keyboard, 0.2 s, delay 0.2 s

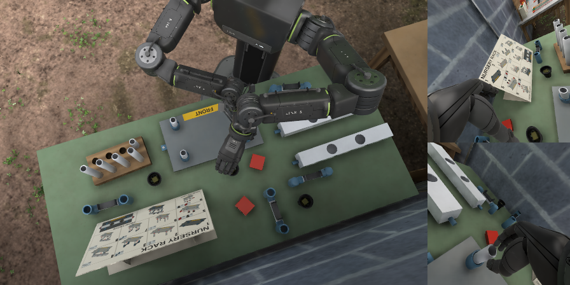R 123 1100 325, 2 100 -4, 52 -4 -86, 26, tips 13 20 104, 18 59 105, 3 57 106, -11 52 102, -23 54 92. L 36 922 195, 0 100 0, 46 0 89, 81, tips 13 10 103, 18 -89 104, 3 -90 105, -11 -90 102, -24 -88 86. Base. Camera 1215, 0 97 25, 100 0 0

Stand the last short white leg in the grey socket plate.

R> a46 r9 w5 e7 z23 index 0 -1 0 middle 0 0 -1 ring 0 5 0 little 1 3 0
